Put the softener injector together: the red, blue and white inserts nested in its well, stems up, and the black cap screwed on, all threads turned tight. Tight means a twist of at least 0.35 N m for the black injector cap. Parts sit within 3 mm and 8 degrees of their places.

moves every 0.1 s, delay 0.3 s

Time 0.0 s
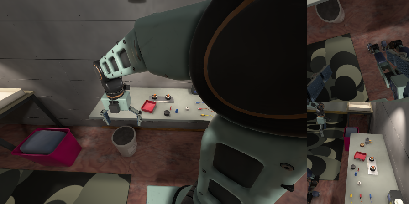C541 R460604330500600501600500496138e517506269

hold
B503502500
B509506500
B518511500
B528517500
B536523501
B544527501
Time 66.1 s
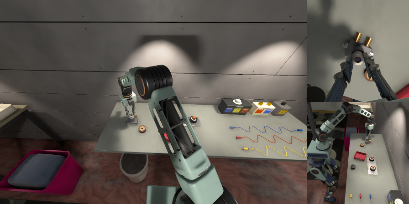C541 R454647386500600500580500560030e495540318

hold
hold
R500500500
R500502500
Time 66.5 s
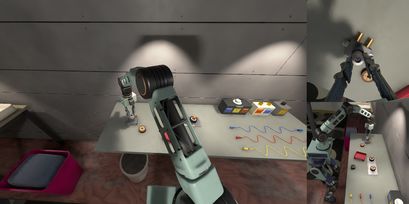C541 R455647386501600500574500567030e496540318

R499504500499500499500
R499505501498500498500
R500505501
R500505500
R500504499
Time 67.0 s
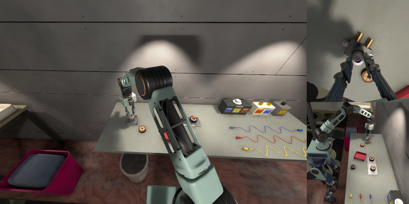C541 R454648386502600499574500567030e495541319

hold
hold
R500501500499500500540
R500499500500500500540
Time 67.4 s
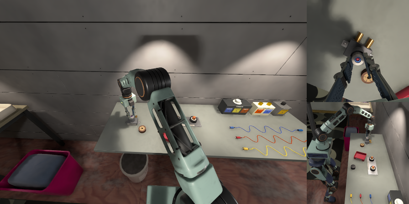C541 R454650386502600498574499567030e495542320

R500498500500500500540
R499495500500500500540
R499490500500498501500
R503483499501495501500
R518478492502490502500
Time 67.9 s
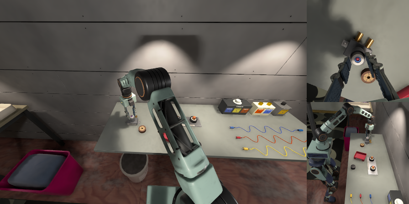C541 R454649386503600498574500567048e495542320

R532478486502487502500
R543485481501486501500
R548494479500486500500
R551499478499486500500
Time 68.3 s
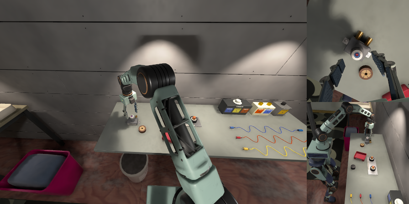C541 R459641384501600500567500574076e502532314

R550500478499487500500
R550500478499488499500
R550500478499487499500
R550500478500487500500
